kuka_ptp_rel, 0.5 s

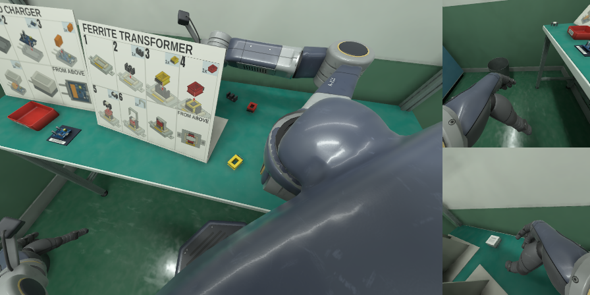R joints 70 92 -90 96 52 -37 114, 632 -304 111, 58 57 -58, 69 -72 0, 38, tips 15 11 124, 15 83 125, 6 44 74, -10 40 66, -21 39 60. L joints 3 -6 -4 143 -15 -92 59, 384 232 -18, 43 -30 -85, -58 -82 0, 96, tips 15 12 123, 21 -106 124, 4 -106 125, -13 -107 122, -28 -104 102. Torso joints 392. Base. Head -42 57. Camera 84 -48 440, 41 -36 -84, -67 -74 0

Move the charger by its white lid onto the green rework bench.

R: PTP_REL {A1 -14.04, A2 -0.90, A3 -1.91, A4 -13.19, A5 -2.53, A6 -2.32, A7 1.67}
R: GRIP(37.9)
L: PTP_REL {A1 -0.01, A2 0.45, A3 -0.02, A4 0.17, A5 -0.01, A6 -0.59, A7 -0.12}
SET_torso({t1 -1.6})
